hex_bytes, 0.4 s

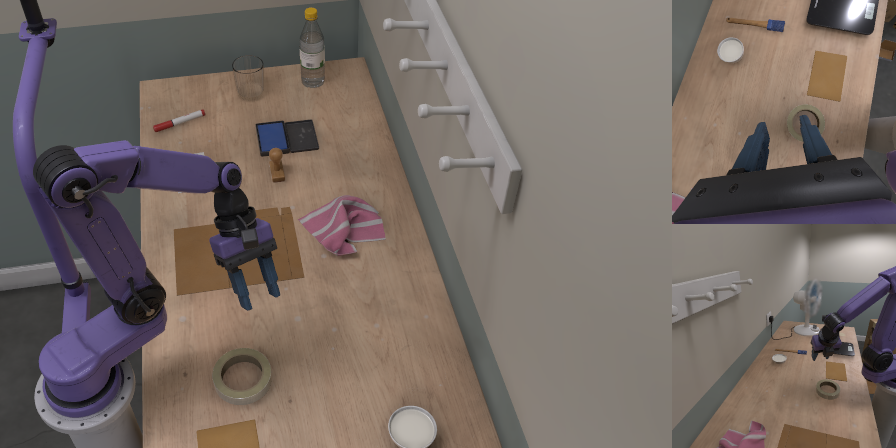R -133 1036 796, 24 86 -44, -83 -5 -55, 44. Camera 1240, 0 73 68, 100 0 0

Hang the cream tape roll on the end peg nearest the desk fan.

70483393081475A83C885
